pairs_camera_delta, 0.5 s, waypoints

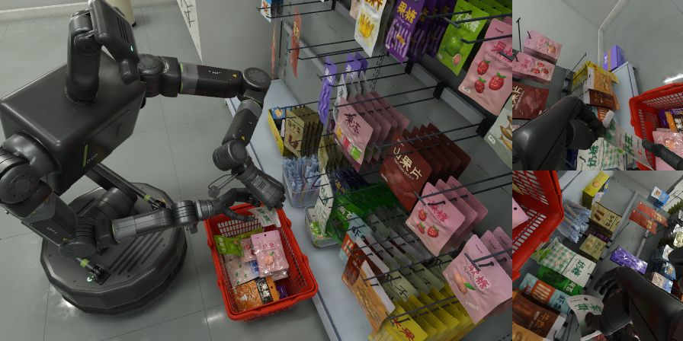R -8 132 1110, 94 32 -6, 28 -69 66, 43, tips 15 18 124, 21 76 125, 4 75 125, -12 76 122, -27 78 109. L 46 109 1032, 24 44 86, -75 -48 46, 0, tips 4 -47 121, 21 -45 124, 4 -53 129, -13 -47 121, -27 -49 109. Camera 1370, 1 -69 -72

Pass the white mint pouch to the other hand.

R: position x=+6 y=+2 z=-1 rotation rx=+0.0 ry=+0.7 rz=+0.9 grip=+1 thumb thumb_x=+0 thumb_y=+0 thumb_z=+0 index index_x=+0 index_y=+1 index_z=+0 middle middle_x=+0 middle_y=+0 middle_z=+0 ring ring_x=+0 ring_y=+0 ring_z=+0 little little_x=+0 little_y=+0 little_z=+0 | L: position x=+0 y=+0 z=+0 grip=+1 thumb thumb_x=+12 thumb_y=-10 thumb_z=-3 index index_x=-2 index_y=+5 index_z=-2 middle middle_x=+1 middle_y=+11 middle_z=-6 ring ring_x=+0 ring_y=+0 ring_z=+0 little little_x=+0 little_y=+0 little_z=+0
